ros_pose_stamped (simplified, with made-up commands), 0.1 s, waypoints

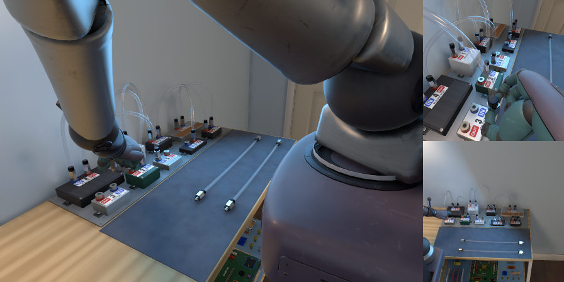R 579 2 141, 55 1 -83, 3 -100 1, 6, tips 20 32 108, 18 60 108, 6 45 62, -10 42 56, -22 42 51. Base. Camera 81 360 451, 46 -79 -40, -87 -49 -3
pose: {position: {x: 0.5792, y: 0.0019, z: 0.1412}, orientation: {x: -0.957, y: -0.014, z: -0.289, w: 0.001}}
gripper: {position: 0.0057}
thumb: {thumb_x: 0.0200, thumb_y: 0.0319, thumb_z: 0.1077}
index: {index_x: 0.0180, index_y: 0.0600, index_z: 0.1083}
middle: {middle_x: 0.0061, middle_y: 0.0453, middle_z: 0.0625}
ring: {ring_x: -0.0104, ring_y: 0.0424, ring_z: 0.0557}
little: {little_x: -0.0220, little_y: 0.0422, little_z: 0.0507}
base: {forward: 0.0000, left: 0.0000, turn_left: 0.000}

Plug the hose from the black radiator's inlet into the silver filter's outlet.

pose: {position: {x: 0.6046, y: 0.0149, z: 0.0994}, orientation: {x: -0.931, y: 0.002, z: -0.365, w: -0.002}}
gripper: {position: 0.0000}
thumb: {thumb_x: 0.0208, thumb_y: 0.0579, thumb_z: 0.0890}
index: {index_x: 0.0237, index_y: 0.0368, index_z: 0.0908}
middle: {middle_x: 0.0061, middle_y: 0.0449, middle_z: 0.0627}
ring: {ring_x: -0.0097, ring_y: 0.0419, ring_z: 0.0559}
little: {little_x: -0.0214, little_y: 0.0418, little_z: 0.0511}
base: {forward: -0.0001, left: -0.0003, turn_left: 0.000}
